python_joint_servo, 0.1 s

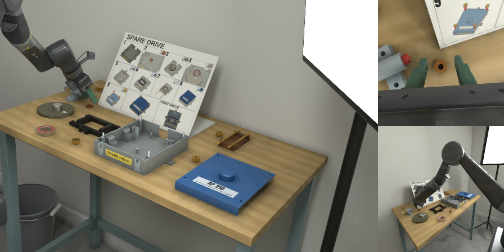R joints -22 57 72 -39 30 -113, 760 148 39, 51 -14 -85, -26 -97 0, 46. Torso joints 467. Base. Camera -500 -1038 716, 79 46 -41, 54 -84 9
arm.servo_j([-0.378, 0.998, 1.251, -0.677, 0.529, -1.974])
arm.gripper.move(0.046)
torso.move(0.467)
base.move(0.000, 0.000, 0.000)

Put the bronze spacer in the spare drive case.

arm.servo_j([-0.377, 1.006, 1.255, -0.692, 0.519, -1.959])
